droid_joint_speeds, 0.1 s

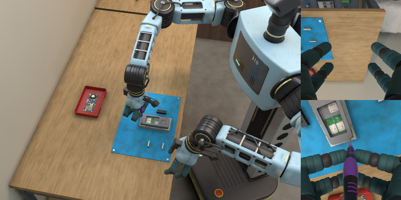R joints 94 21 -100 81 -85 82 -163, 517 -60 76, 0 0 -100, 74 68 0, 3, tips 19 -10 107, 19 9 107, -19 5 109, -19 -5 109. L joints 123 67 -115 118 96 -70 -69, 478 233 178, 31 -17 -94, 49 87 0, 58, tips 19 37 131, 19 -36 131, -19 -37 131, -19 36 131. Torso joints 656. Base. Camera 707 680 1135, -19 -59 -79, -95 31 0

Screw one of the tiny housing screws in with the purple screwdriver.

[0.00, 0.00, 0.00, 0.00, 0.00, 0.00, 0.00, 1.00, 0.000, 0.000, 0.000, 0.000, 0.000, 0.009, 0.000, 0.000, 0.000, 0.000, 0.000, 0.000, 0.00, 0.00, 0.00, 0.00, 0.00, 0.00, 0.00, 0.48, 0.000, 0.000, 0.000, 0.000, 0.000, 0.000, 0.000, 0.000, 0.000, 0.000, 0.000, 0.000, 0.000, 0.000, 0.000, 0.00]
